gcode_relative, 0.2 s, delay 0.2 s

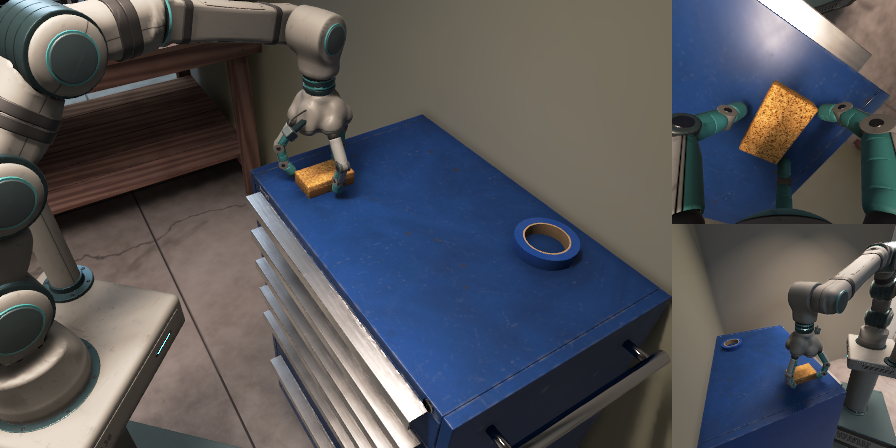R 337 523 999, -1 0 -100, -69 72 1, 104, tips 0 -66 179, 52 30 179, -52 30 179. Camera 584 -346 1652, -18 72 -67, 97 24 0

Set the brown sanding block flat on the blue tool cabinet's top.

G91 G1 X-0.1 Y0.2 Z-1.8 A0.0 B0.0 C0.0 S74.0
M100 (thumb) 0.0 6.3 0.0
M100 (index) -2.5 -1.3 0.0
M100 (middle) 2.5 -1.3 0.0
